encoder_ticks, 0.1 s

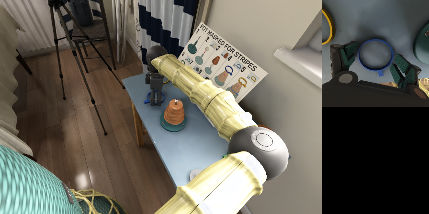R joints 95 6 82 91 96 83 -59, 671 233 775, -1 0 -100, -60 -80 1, 96. Torso joints 470. Camera 314 -225 1413, 41 47 -78, 79 -61 4
3134,2112,2985,3079,3138,2994,1381,96,470

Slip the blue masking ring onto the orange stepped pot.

3134,2112,2985,3079,3138,2994,1381,78,470
